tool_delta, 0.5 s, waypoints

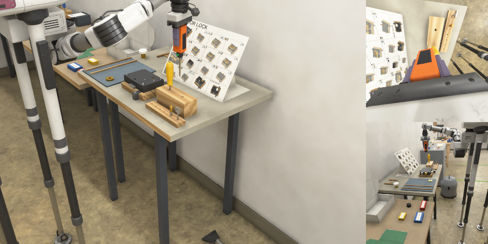R -15 527 1518, -1 100 0, -54 -1 -84, 42. Base. Camera 1691, 0 51 86, 100 0 0

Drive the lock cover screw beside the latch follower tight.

R379448515500500429490 B500500500
